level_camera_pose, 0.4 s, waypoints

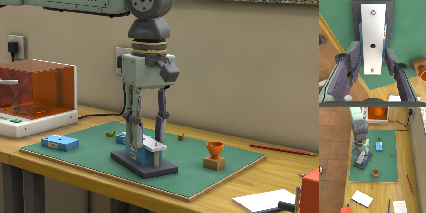R -16 270 951, 0 100 0, 86 0 51, 42. Camera 346, 1 22 97, 100 -3 0
R496567488500600500586500551042

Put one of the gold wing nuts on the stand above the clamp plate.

R496567488500600500586500551047
